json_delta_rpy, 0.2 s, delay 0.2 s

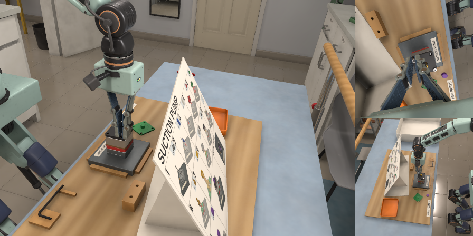R 500 -27 128, 0 1 -100, -100 7 0, 8. Base. Camera 778 -587 569, -20 82 -54, 96 27 6

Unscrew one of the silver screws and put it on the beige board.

{"arm": {"position": {"x": 0.0, "y": 0.0, "z": 0.3}, "rotation": {"roll": 0.1, "pitch": 0.1, "yaw": 25.8}, "grip": 0.00}}
